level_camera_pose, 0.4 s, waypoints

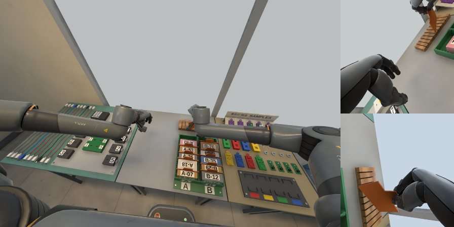R 172 541 477, 47 85 24, -41 -3 91, 0, tips 17 40 123, 24 53 125, 6 53 124, -13 42 58. L -144 517 396, -12 99 6, -41 0 -91, 51, tips 17 -13 124, 27 -80 125, 6 -80 125, -13 -40 66. Base. Camera 742, 0 73 69, 100 0 0
R543635369547585524459497591000t500500500i500500500m500500500r500500500 L464629349488599506459500409051t500500500i500500500m500500500r500500500 B500500500

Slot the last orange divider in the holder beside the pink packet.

R530637355555584504499496600000t506534482i498479490m500485491r500501498 L462630349488599506459500409052t500501500r500500499
